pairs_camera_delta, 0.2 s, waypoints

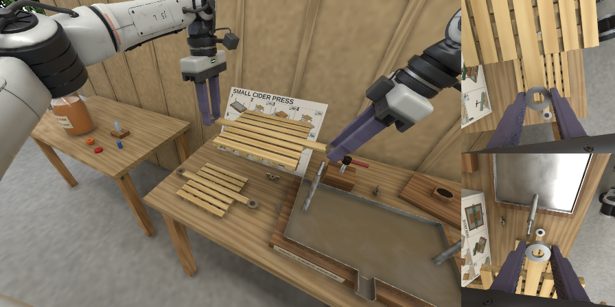R 239 -9 423, -35 61 71, -47 55 -69, 40. L -55 -106 546, 5 80 60, -48 54 -69, 40. Base. Head 20 38. Camera 1296, 0 -79 -62

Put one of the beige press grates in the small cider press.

R: position x=+45 y=+11 z=-18 rotation rx=+0.5 ry=-0.5 rz=+1.5 grip=-39 | L: position x=+44 y=+10 z=-17 rotation rx=-2.5 ry=+2.5 rz=-3.1 grip=-10
